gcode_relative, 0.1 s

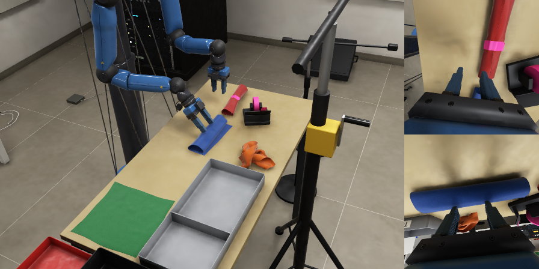R 447 -144 61, 62 0 -79, 0 100 0, 60. L 400 89 106, -1 0 -100, 100 0 -1, 40. Base. Camera 1190 -1476 1165, -40 69 -60, 89 46 -6

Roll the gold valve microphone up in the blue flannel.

T1 G91 G1 X1.9 Y0.0 Z3.0 A0.0 B-1.0 C0.0 S59.9
